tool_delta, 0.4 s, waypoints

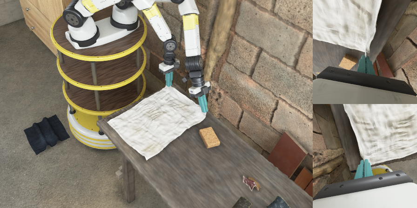R 114 1319 1410, 4 99 -11, -78 -4 -63, 2. L 296 1316 1215, 28 88 -39, 77 3 64, 2. Camera 1379, 2 73 69, 100 -3 0

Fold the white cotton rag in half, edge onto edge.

R509574434500499501498 L466427442501497499498
